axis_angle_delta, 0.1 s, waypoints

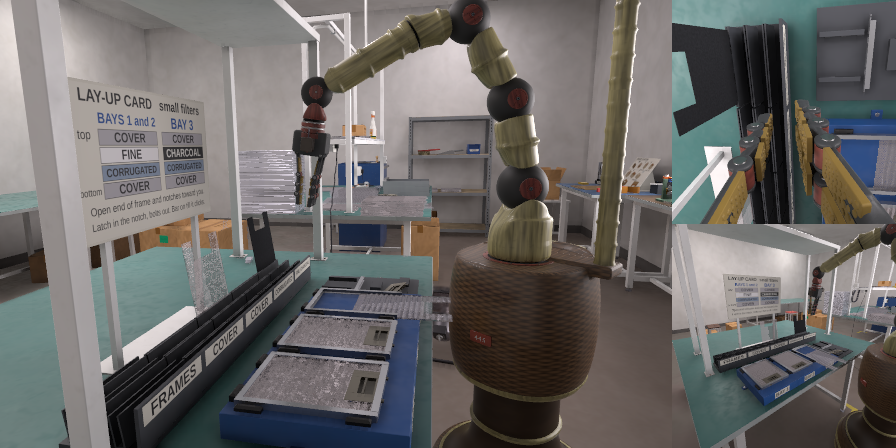R 453 -395 1016, 8 -12 -99, -60 78 -14, 23. Base. Camera 1150 582 1152, -63 -76 -17, -77 64 -2

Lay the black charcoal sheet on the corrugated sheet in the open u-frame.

position: 3.2 -11.4 -0.9; rotation: 0.81 0.59 0.04 14.1
base: 0.0 0.0 0.0
